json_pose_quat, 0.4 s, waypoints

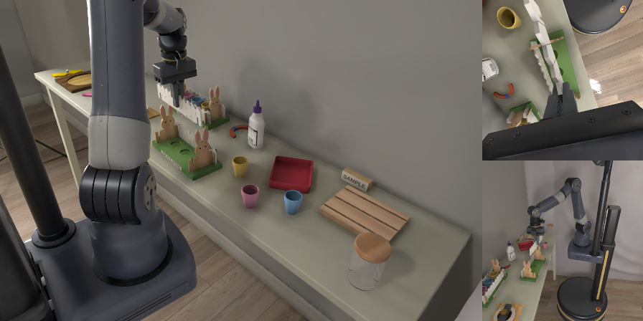R 356 337 1057, 1 0 -100, -100 -5 -1, 4. Base. Camera -64 -529 1501, 50 66 -56, 81 -59 2
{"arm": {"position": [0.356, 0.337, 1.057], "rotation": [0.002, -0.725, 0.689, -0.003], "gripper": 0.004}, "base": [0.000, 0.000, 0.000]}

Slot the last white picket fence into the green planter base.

{"arm": {"position": [0.343, 0.364, 0.988], "rotation": [0.003, -0.723, 0.691, 0.002], "gripper": 0.000}}
